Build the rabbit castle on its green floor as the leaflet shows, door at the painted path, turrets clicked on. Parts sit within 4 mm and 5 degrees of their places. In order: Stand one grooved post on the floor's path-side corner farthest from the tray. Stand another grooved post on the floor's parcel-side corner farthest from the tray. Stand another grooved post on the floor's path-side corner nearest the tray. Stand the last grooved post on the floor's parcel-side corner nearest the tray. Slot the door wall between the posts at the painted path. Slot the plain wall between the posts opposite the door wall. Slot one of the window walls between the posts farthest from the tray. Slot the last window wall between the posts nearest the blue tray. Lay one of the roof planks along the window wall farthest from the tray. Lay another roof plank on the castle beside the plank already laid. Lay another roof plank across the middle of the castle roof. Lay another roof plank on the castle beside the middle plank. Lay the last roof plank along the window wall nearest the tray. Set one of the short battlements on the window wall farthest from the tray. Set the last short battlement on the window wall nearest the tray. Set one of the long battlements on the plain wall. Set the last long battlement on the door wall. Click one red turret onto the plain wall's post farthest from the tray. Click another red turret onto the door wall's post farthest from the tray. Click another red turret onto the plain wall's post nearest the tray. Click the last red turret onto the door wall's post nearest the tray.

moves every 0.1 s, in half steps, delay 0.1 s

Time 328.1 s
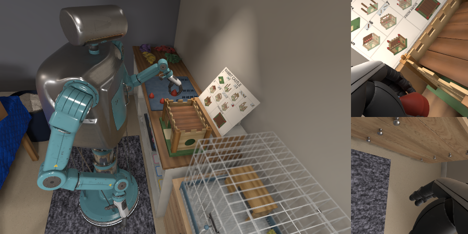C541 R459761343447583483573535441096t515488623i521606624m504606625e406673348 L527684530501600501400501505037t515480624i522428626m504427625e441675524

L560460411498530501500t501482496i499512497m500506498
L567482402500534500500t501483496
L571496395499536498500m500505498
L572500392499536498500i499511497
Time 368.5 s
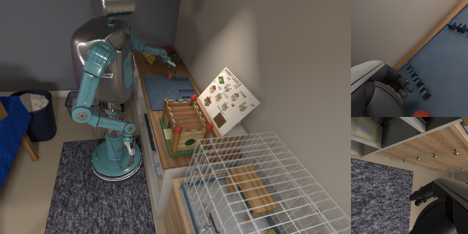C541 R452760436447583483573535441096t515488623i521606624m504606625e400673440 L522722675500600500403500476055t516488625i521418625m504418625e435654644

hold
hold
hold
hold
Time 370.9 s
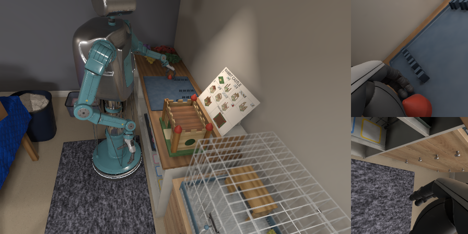C541 R452761440447583483573535441096t515488623i521606624m504606625e400673444 L522737681500600500403500475055t516488625i521418625m504418625e442658643

L500510500
L500504500
hold
hold
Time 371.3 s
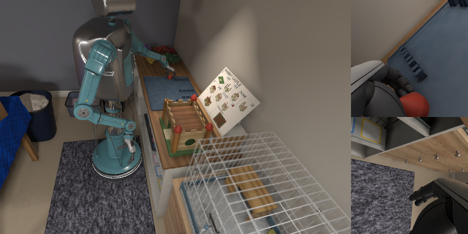C541 R452761440447583483573535441096t515488623i521606624m504606625e400673444 L522739681500600500403500475055t516488625i521418625m504418625e444659642

Lt499498500i500503500m500503500
Lt499492500i500508500m500508500
hold
Lt500491499m500502499
Lt502480496i500513498m500506499
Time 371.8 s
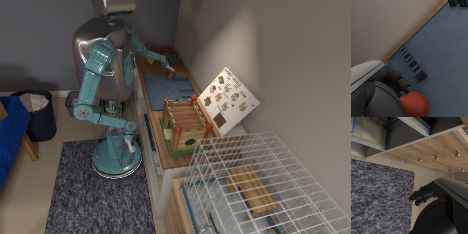C541 R452761440447583483573535441096t515488623i521606624m504606625e400673444 L522738681500600500403500475042t515482625i521425625m504425625e444659642

Lt503468491i500521495m500510497
Lt503468490i499522494m501512497
Lt503468489i499523493m501514496
Lt503470490
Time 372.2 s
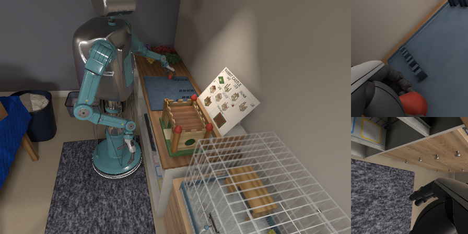C541 R452761440447583483573535441096t515488623i521606624m504606625e400673444 L522738681500600500403500475035t515477624i521428625m504426625e444659642

Lt502472491i499520494m500512497
Lt502475493i499517496m500511498
L500498500t501480495i499514497m500509498
L500488500t501482495i499512497m501508498
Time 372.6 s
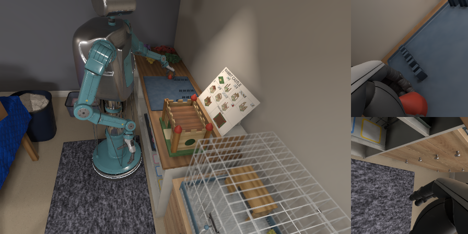C541 R452761440447583483573535441096t515488623i521606624m504606625e400673444 L522738681500600500403500475035t515478624i522428625m504427625e444659642

L500476500t501485496i499511497m501507498
L500456500t501487497i499510498
L499438498500502500500
L499430487500506500500t501481496i499512497m500507498
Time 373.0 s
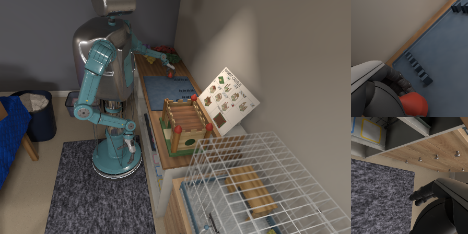C541 R452761440447583483573535441096t515488623i521606624m504606625e400673444 L522731681500600500403500475036t515479624i521428625m504427625e440658644

L497428469500512500500t501480495i499513497m500508498
L497438441500524500500
L495448416498534501500
L495460397498542501500
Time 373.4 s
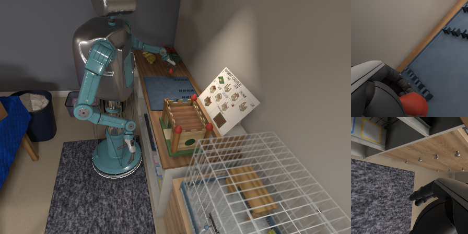C541 R452761440447583483573535441096t515488623i521606624m504606625e400673444 L521717671501600501401501488036t515479624i521428625m504427625e431653650

L497466384498548501500
L495468378498550501500
L494468377498550501500
L494468377497550499500
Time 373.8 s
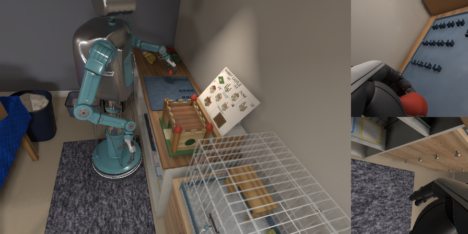C541 R452761440446583483573535441096t515488623i521606624m504606625e400673444 L520709647500600501403500522036t515479624i521429625m503427625e426650653

L495468378497550499500
L495468378498550501500
L495466378500550500500
L497466377500550500500
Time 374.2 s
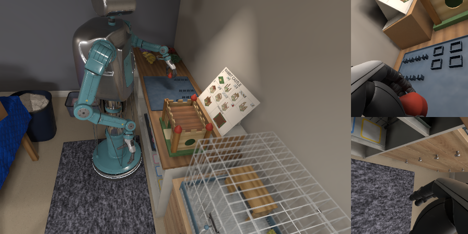C541 R452761440446583483573535441096t515488623i521606624m504606625e400673444 L519702621500600501417500556036t515479624i521429625m503427625e430649653

L496466376498550501500
L495466378497548499500
L495468378497548499500
L495468378498550501500
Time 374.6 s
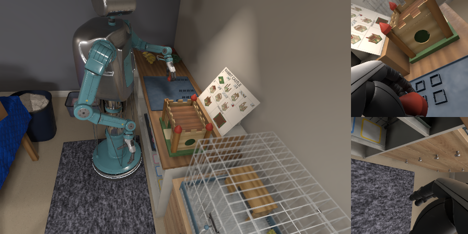C541 R452761440446583483573535441096t515488623i521606624m504606625e400673444 L517695594501600501442500582036t515479624i521429625m503427625e441653649

L495466378498550501500
L495466378500548500500
L495466378500548500500
L496466380498548501500
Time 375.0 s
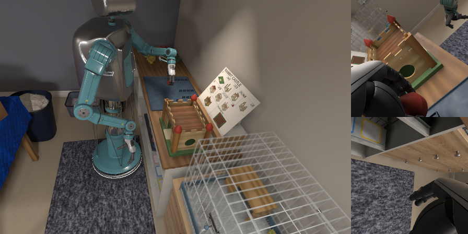C541 R452761440446583483573535441096t515488623i521606624m504606625e400673444 L516688568500600501476499597036t515479624i521429625m503427625e457657637

L495466381498548501500
L494468379500548500500
L495468378499548498500
L495472378499548498500
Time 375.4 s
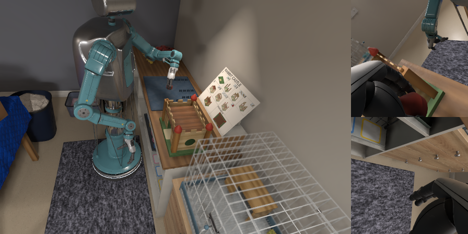C541 R452761440446583483573535441096t515488623i521606624m504606625e400673444 L515681542500600501512499599036t515479624i521429625m503427625e475656618

L494480384500546500500
L495494400500540500500
L496508420499534498500
L498516447497522499500
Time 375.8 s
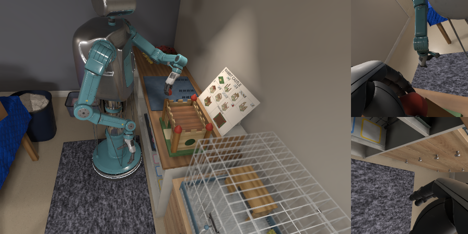C541 R452761440446583483573535441096t515488623i521606624m504606625e400673444 L514678518500600501544499590036t515479624i521429625m503427625e486650595

L498516471498512501500
L500510488
hold
L500500500
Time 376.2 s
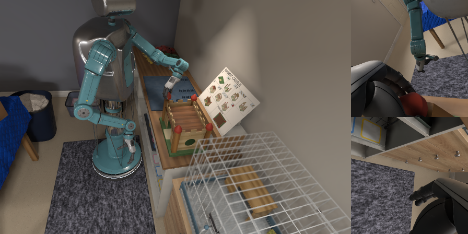C541 R452761440447583483573535441096t515488623i521606624m504606625e400673444 L513681513500600500551500586036t515479624i521429625m503427625e488648586

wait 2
L498504501
L497506502t500481496
L496508500500498500500
L496508500
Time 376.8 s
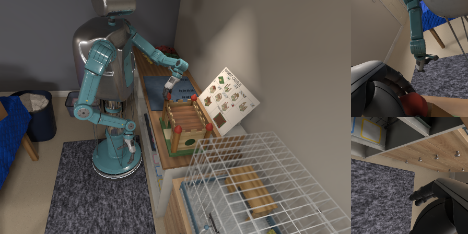C541 R452761440447583483573535441096t515488623i521606624m504606625e400673444 L513682513500600500551500586036t515479624i521429625m503427625e487649587

L497508502
L498506501499500503500
L500506500
L500506500500500500500
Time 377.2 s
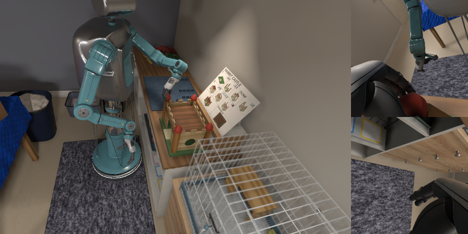C541 R452761440447583483573535441096t515488623i521606624m504606625e400673444 L512683513499600500550501587036t514479624i521429625m503427625e486650587

L500508500
L500510500
L500510500t502481496i500511498
L500510500
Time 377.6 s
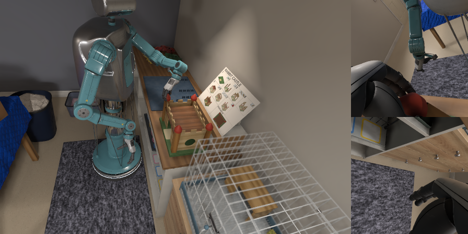C541 R452761440447583483573535441096t515488623i521606624m504606625e400673444 L512685513499600500550501587036t514479624i521429625m503427625e486650587

hold
hold
hold
Lt503473492i499517495m501511496
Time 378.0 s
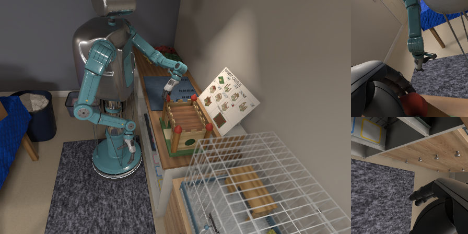C541 R452761440447583483573535441096t515488623i521606624m504606625e400673444 L512686513499600500550501587036t514479624i522429625m504427625e486651587

Lt503467489i499521493m501513495
Lt504466488i499522493m501514495
hold
L500502500t504466488
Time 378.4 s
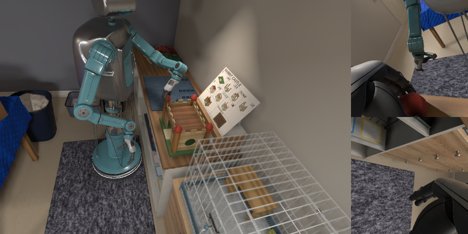C541 R452761440447583483573535441096t515488623i521606624m504606625e400673444 L512686513499600500550501587035t515478624i522430625m504428625e486651587

L500506500
L500510500
L500514500
L500516500
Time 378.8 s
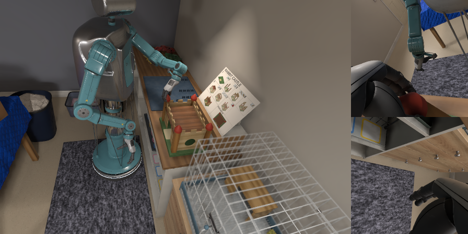C541 R452760440447583483573535441096t515488623i521606624m504606625e400673444 L512687513500600499550501587034t515478624i522430625m504428625e486651587

L499520503
L499524503
L499526503
L501524502
L502500499500500500500
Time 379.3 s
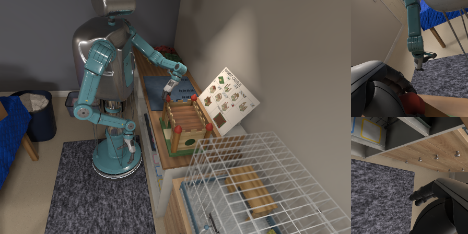C541 R452761440447583483573535441096t515488623i521606624m504606625e400673444 L512688513500600499550501586033t517478624i522432624m504428624e485652587

Lt502466488m501512497
L503502501
hold
hold
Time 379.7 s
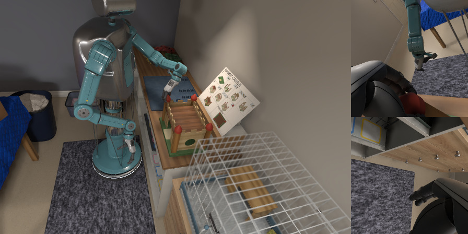C541 R452761440447583483573535441096t515488623i521606624m504606625e400673444 L512688513499600499550502586033t517478624i522432624m504428624e485652587

hold
L500502500503500501500t501475493i498514496m500509498
Lt500493499i499504500m500503500
Lt500501500i500499500m500499500
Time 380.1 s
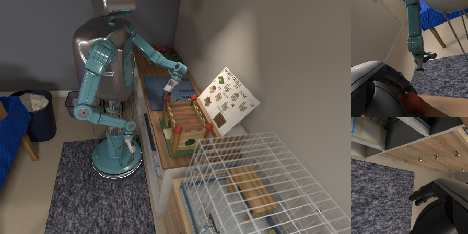C541 R452761440447583483573535441096t515488623i521606624m504606625e400673444 L512688513499600499550501587033t516478624i522431625m503428625e485652587

Lt500501500i501499500
Lt500501500i501498500m500498500
Lt500502500i500498500m500498500
Lt500507500i500493500m500493500
Lt499509500i499490500m501491500
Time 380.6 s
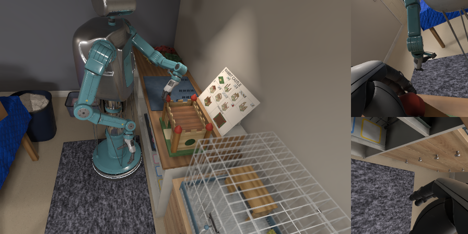C541 R452761440447583483573535441096t515488623i521606624m504606625e400673444 L512688513499600500550501587039t516481624i523429625m503425625e485651587

Lt499506500m501493500
Lm500498500
hold
hold
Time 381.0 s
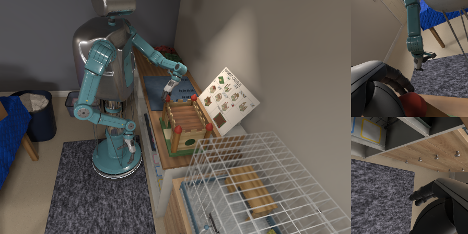C541 R452761440447583483573535441096t515488623i521606624m504606625e400673444 L512688513499600500550501587055t516488624i522419625m504418625e485651587

L500498500
L500488500
L500472500
L500452500
L500434500
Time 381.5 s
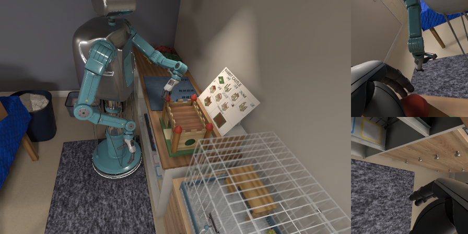C541 R452761440447583483573535441096t515488623i521606624m504606625e400673444 L512685513499600500550501587055t516488624i522419625m504418625e486651587

L499422503
L497420507e527456514
L485430518e525458536
L473448536e515470554
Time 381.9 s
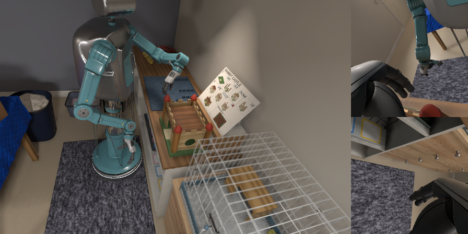C541 R452761440447583483573535441096t515488623i521606624m504606625e400673444 L512669513500600500550501587055t516488624i522419625m504418625e490644588

L457476557e497498568
L445498571
L437514581
L437520584
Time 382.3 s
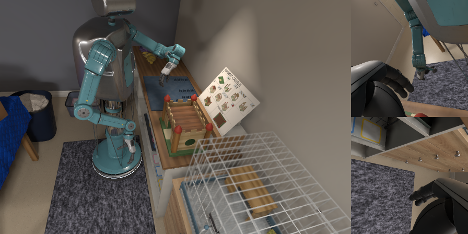C541 R452761440447583483573535441096t515488623i521606624m504606625e400673444 L504663524500600500550500587055t515488624i522419625m504418625e490642602

L441522576
L449520566
L464516548
L477510531
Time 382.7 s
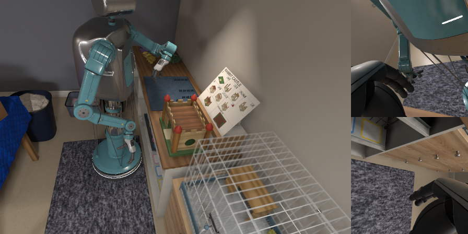C541 R452761440447583483573535441096t515488623i521606624m504606625e400673444 L491667541500600499550501587055t515488624i522419625m504418625e481648619

L490504514
hold
hold
hold
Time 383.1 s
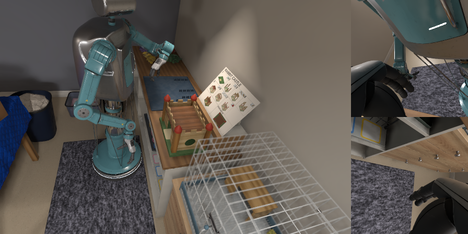C541 R452761440447583483573535441096t515488623i521606624m504606625e400673444 L488668545500600499550501587055t515488624i522419625m504418625e478649624

hold
hold
hold
hold
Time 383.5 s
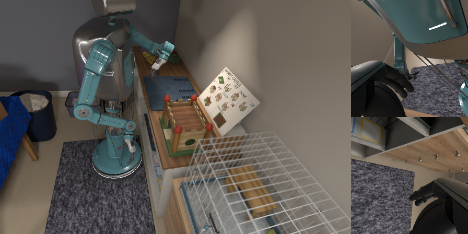C541 R452761440447583483573535441096t515488623i521606624m504606625e400673444 L488668545499600500550501587055t515488624i522419625m504418625e478649623

hold
hold
hold
hold
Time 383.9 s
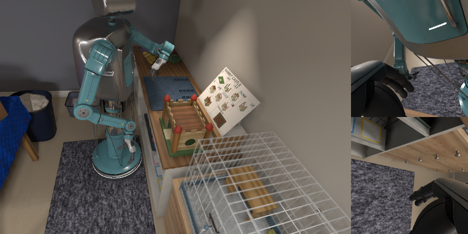C541 R452761440447583483573535441096t515488623i521606624m504606625e400673444 L488668545499600500550501587055t515488624i522419625m504418625e478649623

done
